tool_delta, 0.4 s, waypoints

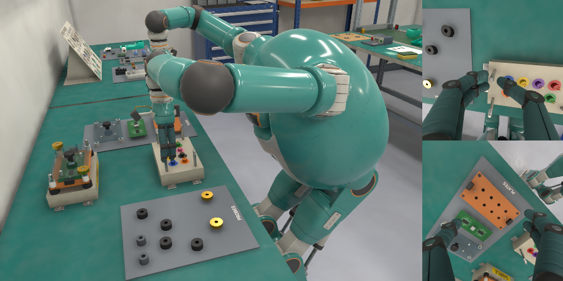R -185 407 1177, 0 100 0, 87 0 -49, 110, tips 0 -64 146, 12 63 147, -12 63 147. L -140 459 806, -1 99 -14, -27 13 95, 13, tips 0 16 145, 12 -15 147, -12 -12 146. Base. Camera 1347, -2 46 89, 100 5 0

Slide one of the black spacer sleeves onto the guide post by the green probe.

R500500500500500500501t500500500i500500500m500500500 L517475466498500500518t500508500i500492500m500490501
